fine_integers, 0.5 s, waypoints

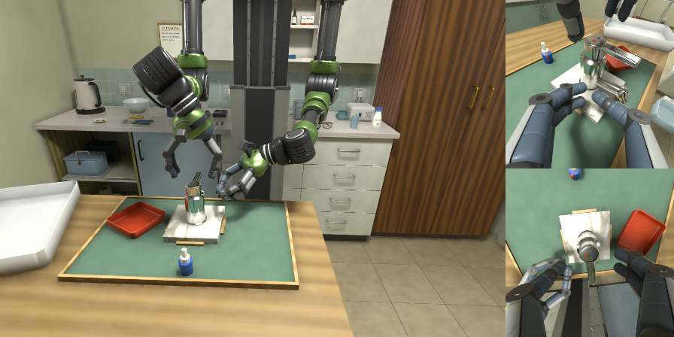R 514 -152 1047, 0 -6 -100, 0 -100 6, 69, tips 0 -44 145, 12 43 147, -12 43 147. L 472 -90 972, 51 -70 -51, -81 -59 1, 7, tips 0 12 143, 12 -13 145, -12 -13 145. Base. Camera 1117 4 1343, -90 -2 -43, -3 100 2
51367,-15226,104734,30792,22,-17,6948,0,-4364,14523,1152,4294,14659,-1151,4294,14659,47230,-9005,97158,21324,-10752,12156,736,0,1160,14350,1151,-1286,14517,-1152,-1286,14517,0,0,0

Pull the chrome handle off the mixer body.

51574,-15178,104575,30814,26,1,6963,0,-4371,14507,1152,4328,14660,-1152,4328,14660,46787,-9220,97065,21439,-10589,12403,1398,0,1631,14574,1151,-1471,14644,-1152,-1471,14644,3,-1,1
